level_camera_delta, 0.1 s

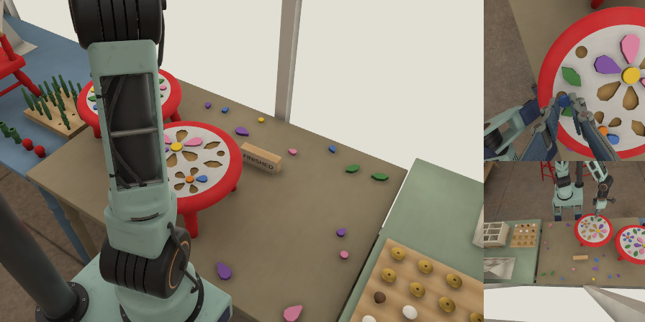R -248 710 652, 1 100 0, 54 -1 84, 19. Base. Camera 917, -1 73 69, 100 1 0

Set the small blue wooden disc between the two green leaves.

R496506496500500501481 B500500500
